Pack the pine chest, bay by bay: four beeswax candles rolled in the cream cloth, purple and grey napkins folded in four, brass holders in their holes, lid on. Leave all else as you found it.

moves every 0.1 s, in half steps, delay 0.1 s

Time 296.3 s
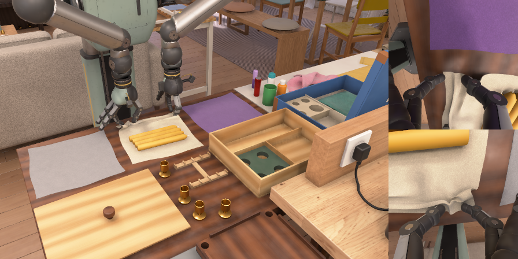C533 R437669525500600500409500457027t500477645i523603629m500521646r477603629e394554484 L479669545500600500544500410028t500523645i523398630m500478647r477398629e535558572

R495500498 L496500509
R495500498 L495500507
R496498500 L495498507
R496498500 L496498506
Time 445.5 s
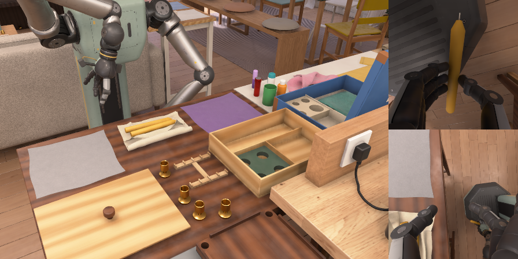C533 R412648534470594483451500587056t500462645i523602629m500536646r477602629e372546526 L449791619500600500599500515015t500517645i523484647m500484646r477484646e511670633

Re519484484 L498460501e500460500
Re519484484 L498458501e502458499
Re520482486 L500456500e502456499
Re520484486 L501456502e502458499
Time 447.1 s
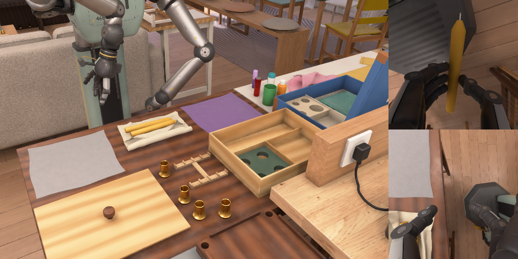C533 R412648534470594483451500587056t500462645i523602629m500536646r477602629e385534517 L449763619500600500599500515015t500517645i523485647m500484646r477484646e511643632

hold
Rt500504500m500497500 L501496502
Rt500507500m500493500 L503492501500502500500
Rt500510500m500490500 L504484500501504502500
L509476500499506503500
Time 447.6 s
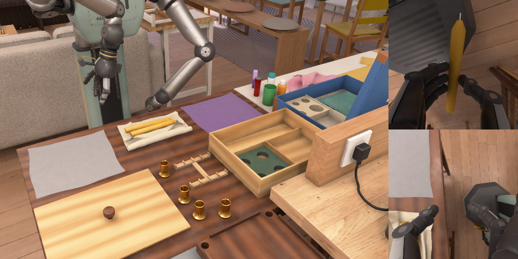C533 R412648534470594483451500587049t500466645i523602629m500532646r477602629e385534517 L450762619500600500599500514015t500517645i523485647m500484646r477484646e511642633

Rt500505499i500499501m500494499r500499501 L515464499499508503500
Rt500501500i500501500m500499500r500501500 L521450501500512504500
Rt500504500m500497500 L525438501501514506500
Rt500503500i500500501m500497500r500500501 L530428501502518508500e551444503
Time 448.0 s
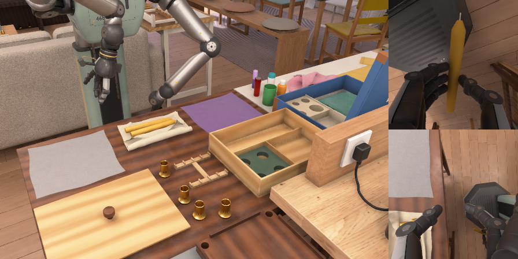C533 R412648534470594483451500587037t500471645i523603629m500526646r477603629e385534517 L453753619497600500600503507015t500517645i523485647m500484646r477484646e518637634

Rt500508498i500495504m500489497r500495504 L533424499502518508500
Rt500502500i500499501m500499500r500499501 L534422501502518508500
Rt500503499m500497499 L534418501502520508500
Rt500499501m500503502 L533418499502520508500
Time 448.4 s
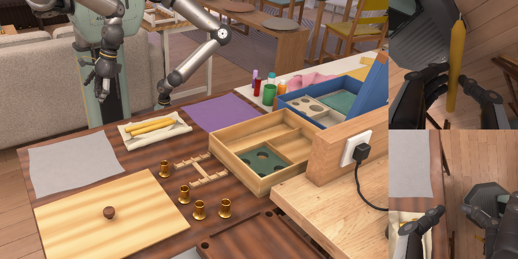C533 R412648534470594483451500587026t500476644i523599633m500520645r477599633e385534517 L461736619490600502599510493015t500517645i523485647m500484646r477484646e529624636

Ri500503497 L533420499501520506500e539432516
Rm500502501 L535418498502520508500e536430518
Rr500501499 L533418499502520508500e531430522
Ri500503497 L532418497502520508500e526434525
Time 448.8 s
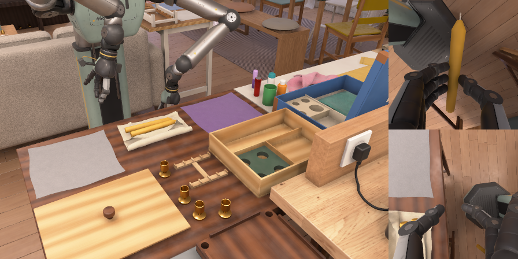C533 R412648534470594483451500587030t500475645i523600631m500523646r477602630e385534517 L468718619485599504596516478015t500517645i523485647m500484646r477484646e538609641

L529418494502522508500e522436520
L526418494504522507500
L525418492503520505500
L523416488503522505500
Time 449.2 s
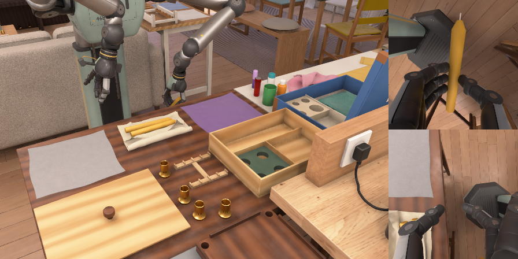C533 R412648534470594483451500587030t500475645i523600631m500523646r477601630e385534517 L475700618480598508590522463015t500517645i523485647m500484646r477484646e543595647

L520418487505522504500
L519416484504522503500
R500500500 L518414482504524503500e504442491
R503498496 L517416485505524504500e503444492
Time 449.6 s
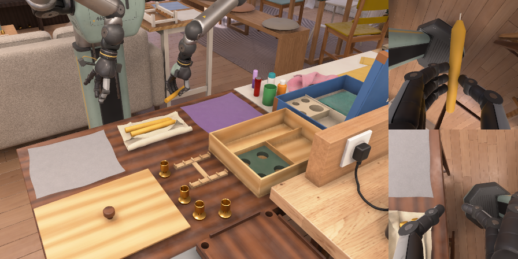C533 R412648534470594483451500587030t500475645i523600631m500523646r477601630e385534517 L480682615479597513582525449015t500517645i523485647m500484646r477484646e545583649

R513498491503500496500 L519416479505524504500e500448491
R523500484504500494500 L518420473505526504500e500448482
R535500476504500494500 L519426461501524502500e494434471
R546500468504500491500 L519432450497520499500e489432465
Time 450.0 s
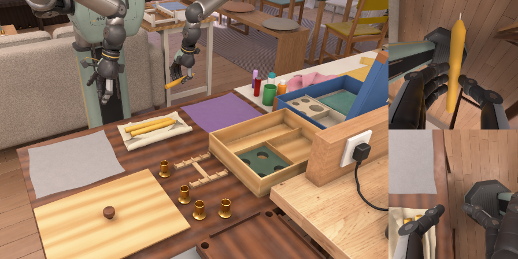C533 R415648532472595484451500587030t500475645i523600631m500523646r477601630e384535517 L484666611478596519572529437015t500517645i523485647m500484646r477484646e545571648

R552500465506498490500 L518444439495516496500e485432458
R553498464505498488500 L517454433492514493500e482442455
R555498463505500488500 L519460427488514490500
R555500463504500489500 L518466426488514490500e478460453
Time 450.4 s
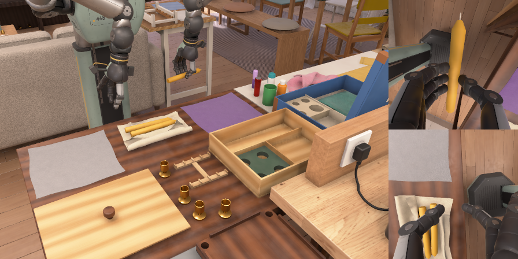C533 R427648524478597488450499587030t500475645i523600631m500523646r477601630e384536516 L489653598484597518564524427015t500517645i523485647m500484646r477484646e542557640

R555502463504500489500 L518474421491512491500e473452447
R558504464505498488500 L516478418491512491500e472462445
R558506464506498490500 L516484416490510494500e476480449
R557508467507500492500 L516492418490508494500e480490452
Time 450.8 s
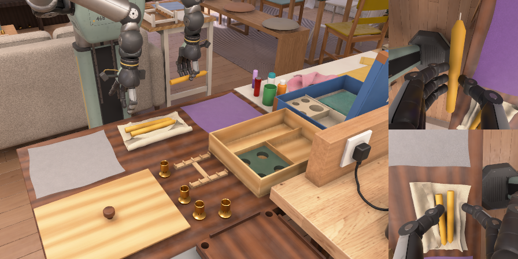C533 R441649515487599493450499586030t500475645i523600631m500523646r477601630e387539515 L494647578492599511556514419015t500517645i523485647m500484646r477484646e537548629

R557510467507500492500 L516498418490506494500e479498450
R558516468505500493500 L515500419491506496500e476500447
R558516468505500493500 L513502419491506496500
R556516469505500493500 L512504427493506495500
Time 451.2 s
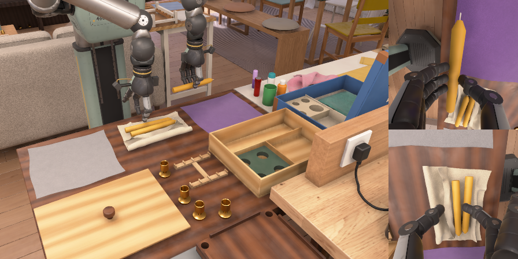C533 R455652508491600498450497586030t500475645i523600631m500523646r477601630e394544516 L498647559496600506553507415015t500517645i523485647m500484646r477484646e532546618

R554516470505500493500 L511502434493506495500
R549516473506500495500 L509500444494504496500
R541512479506500495500 L506500459494504496500
R530508485 L504500473
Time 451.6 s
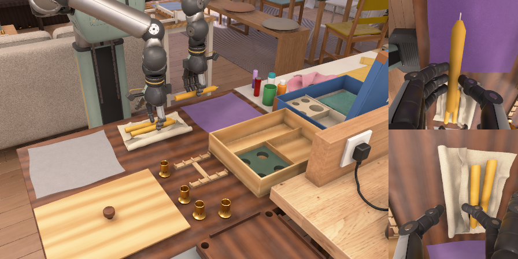C533 R465656502495600503450495586030t500475645i523600631m500523646r477601630e402551518 L501648546499600502550502413015t500517645i523485647m500484646r477484646e527547609

R516502492501500497500e513522503 L502498486
R507500496e505524497 L499498494
R499500498499502498500e504514498
hold
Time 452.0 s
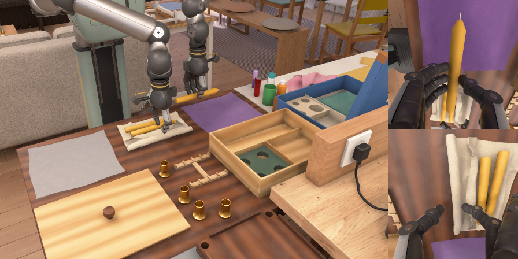C533 R470657499497600505450494586030t500475645i523600631m500523646r477601630e406555518 L502648542500600500549500413015t500517645i523485647m500484646r477484646e526548607

hold
hold
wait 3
R496498500
hold
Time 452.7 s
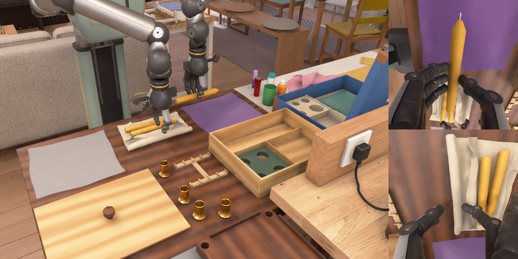C533 R470657499497600505450495587030t500475645i523600631m500523646r477601630e405555518 L502648542500600500549500413015t500517645i523485647m500484646r477484646e526548607

L496498502
hold
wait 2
R497500504
R497504504
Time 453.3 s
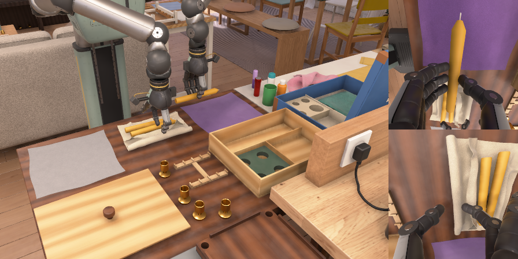C533 R470657499497600505450495587030t500475645i523600631m500523646r477601630e405555518 L501648542500600500549500413015t500517645i523485647m500484646r477484646e526548607

R497508504
R497512504
R496516505
R494520505
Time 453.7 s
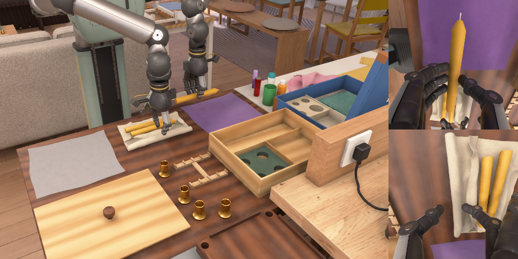C533 R470659499497600505450495586030t500475645i523600631m500523646r477601630e405556518 L501648542500600500549500413015t500517645i523485647m500484646r477484646e526548607

R494520505
R497518504
R498516501
R500512500
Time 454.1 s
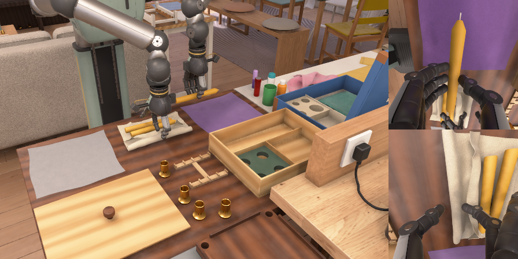C533 R469664500497600505450495587030t500475645i523600631m500523646r477601630e405559517 L501648542500600500549500413015t500517645i523485647m500484646r477484646e526548607

R501508497
hold
R500500500
hold
